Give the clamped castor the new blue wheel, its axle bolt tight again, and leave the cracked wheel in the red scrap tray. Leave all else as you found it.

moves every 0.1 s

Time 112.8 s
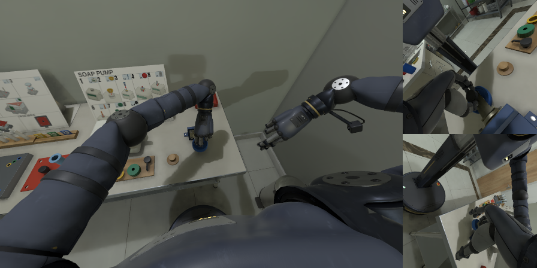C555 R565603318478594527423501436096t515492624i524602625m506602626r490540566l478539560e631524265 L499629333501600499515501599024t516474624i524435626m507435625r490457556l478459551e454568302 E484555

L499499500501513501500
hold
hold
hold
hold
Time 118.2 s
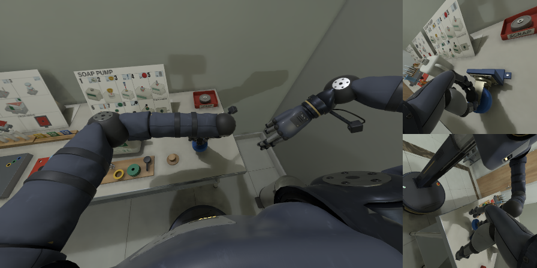C555 R565603319478594527423500436096t515492624i524602625m506602626r490540566l478539560e631524265 L499629333500600500574500433024t516474625i524435626m506435625r490460563l479461557e439570301 E484555

L499500500500553500500m500509497r500500497e454509491
L499500500500554500500l500500498e452500490
L499500500500554500500t500481495r500500497l500500498
L499500500500554499500
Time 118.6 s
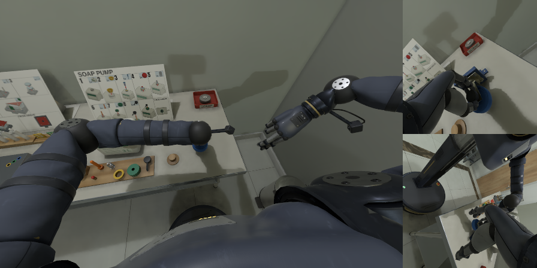C555 R565603318478594527423500436096t515492624i524602625m506602626r490540566l478539560e631524265 L499629333499600500513500401023t517474625i525436626m506435626r490460561l479460555e420571297 E484555

L499500499500554499500r500499497l500499498e460479489
L499501499499553499500
L499501499499547499500l500499498
L499500499499539499500t499482495r499499498l500499498e489475498
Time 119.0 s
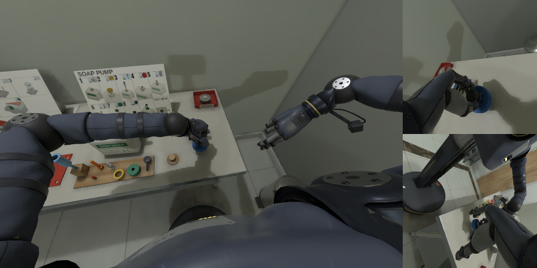C555 R565603318478594527423501436096t515492624i524602625m506602626r490540566l478539560e631524265 L499628333499600500433499426023t516473625i525435626m506435626r490459557l479459553e407562294 E484555

L498501500499533499500
L498501500499531500500
L498500500500530500500t500482495m500510496r500498499
L499500501500530500500e503516500
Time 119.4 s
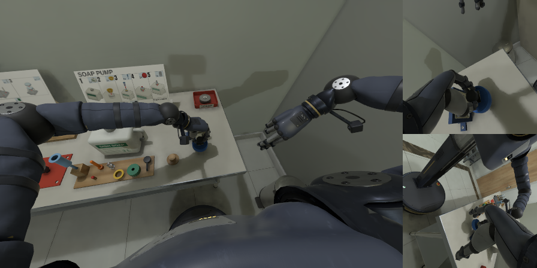C555 R565603319478594527423501436096t515492624i524602625m506602626r490540566l478539560e631524265 L499629333499600501406499466023t515473625i525435626m506435626r490458556l478458551e407556294 E484555

L499500501499530500500e505533498
L499500501499535500500e513544498
L499500501499542500500e524538502
L499500500498547500500
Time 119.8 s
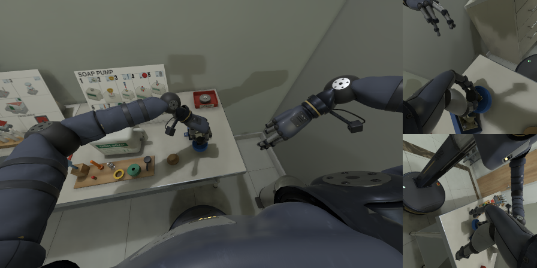C555 R565603319478594527423501436096t515492624i524602625m506602626r490540566l478539560e631524265 L499629333500600501402499519023t516473625i525435626m506435626r490457555l478458551e413571294 E484555

L499500501499551500500i497512496
L499500501499553500500
L499500500499554501500e558490515
L499500501499555501500
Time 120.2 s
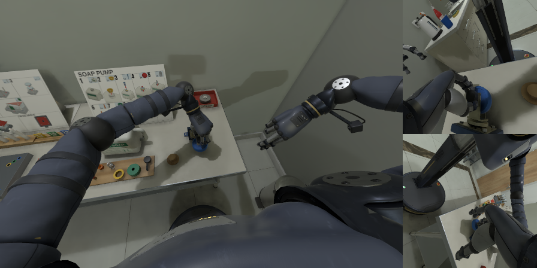C555 R565603319478594527423501436096t515492624i524602625m506602626r490540566l478539560e631524265 L499629333501600501443500582023t516473625i524435626m506435626r490457555l478458551e434571301 E484555

L499500501500555501500
L500500501500550501500
L500500500499538501500e536489500
L500500500500525501500
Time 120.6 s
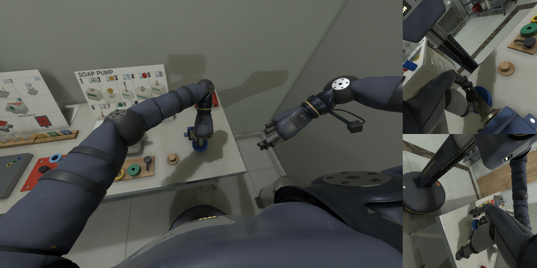C555 R565603319478594527423501436096t515492624i524602625m506602626r490540566l478539560e631524265 L499629333501600500506500600023t516474625i524435626m506435626r490457555l478458551e453567302 E484555

L500500501500512501500
hold
hold
hold
Lt500489497i499507498m500506498
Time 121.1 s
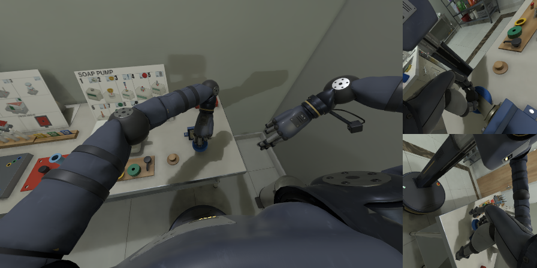C555 R565603319478594527423501436096t515492624i524602625m506602626r490540566l478539560e631524265 L499629333500600500522500598023t516473625i524435626m506435626r490457555l478458551e456566302 E484555

L500500500500498500500t500498500i500501500m500501500
L500500500500496500500t500501500i500499500m500499500
L500500500500493500500t500502500i500498500m500498500
L500500500500483500500t500503500i500497500m500497500
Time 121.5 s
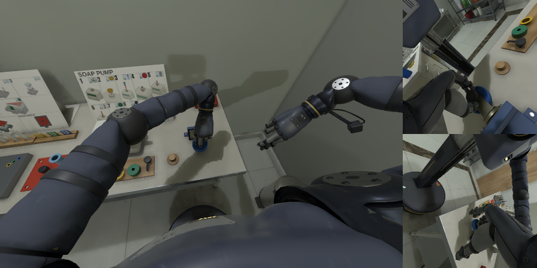C555 R565603319478594527423501436096t515492624i524602625m506602626r490540566l478539560e631524265 L499629333500600500513500599028t515476625i524433626m506432626r490457555l478458551e455567302 E484555

L499500500500471500500t500506500i499493500m500494500r500501501l500501501
L499500500500459500500t500504499i499493499m500494499r500501502l500500503
L499500500500450500500i500496499r500501505l500501503e450508497
L499500500500447500500r500503505l501502506
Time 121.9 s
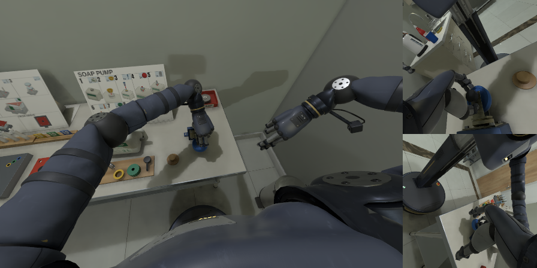C555 R565603318478594527423500436096t515492624i524602625m506602626r490540566l478539560e631524265 L499629333499600500460499592038t515480624i523426625m506427625r490458558l478459553e440570301 E484555

L499499500500446500500r500502506
L500499499500445499500r500500504l500500503e442506484
L500499499500446499500m500501500r500499503l500500502
L499500499500451499500r500500502
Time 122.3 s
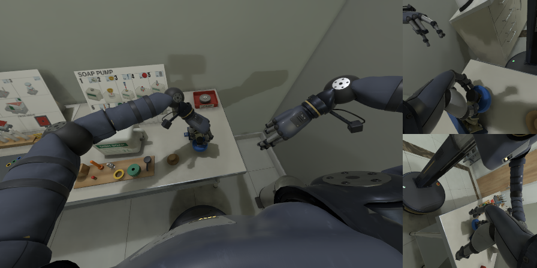C555 R565603319478594527423501436096t515492624i524602625m506602626r490540566l478539560e631524265 L499629333499600500403499526038t515480624i524427625m506426625r490459564l478460558e417572296 E484555

L500500499501455499500r500500502
L500500500501458500500l501500501
L501500500500462499500r500500501
L501500499500463499500e489497495
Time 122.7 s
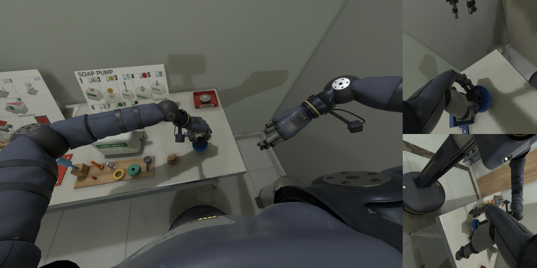C555 R565603319478594527423501436096t515492624i524602625m506602626r490540566l478539560e631524265 L499629333499600500406499466038t515480624i524427625m506427625r490459566l479461559e406569292 E484555

L500500499500463500500
L499500499500461500500
L500500500500460500500
L501500500500455500500
